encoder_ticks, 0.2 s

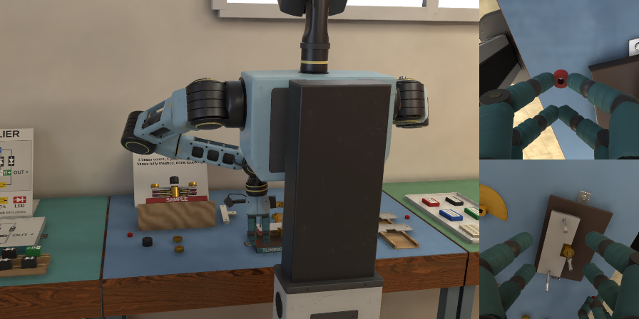R joints 73 38 -89 120 -106 88 66, 366 -82 160, 0 2 -100, -96 -27 -1, 49, tips 19 -33 131, 19 33 131, -19 33 131, -19 -33 131. L joints 66 37 -112 133 -130 75 89, 225 70 62, -2 -8 -100, 97 -26 0, 10, tips 19 15 130, 19 -12 131, -19 -6 128, -19 6 128. Torso joints 757. Base. Camera -1119 403 666, 95 -19 -26, -19 -98 2
2879,2484,1038,3415,838,3045,2799,49,19,-33,131,19,33,131,-19,33,131,-19,-33,131,2795,2467,776,3567,569,2896,3065,10,19,15,130,19,-12,131,-19,-6,128,-19,6,128,757,0,0,2048

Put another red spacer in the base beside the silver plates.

2902,2674,1043,3459,891,3018,2386,49,19,-33,131,19,33,131,-19,34,131,-19,-34,131,2840,2457,816,3571,648,2913,3053,0,19,8,128,19,0,126,-19,0,125,-19,1,126,757,0,0,2048
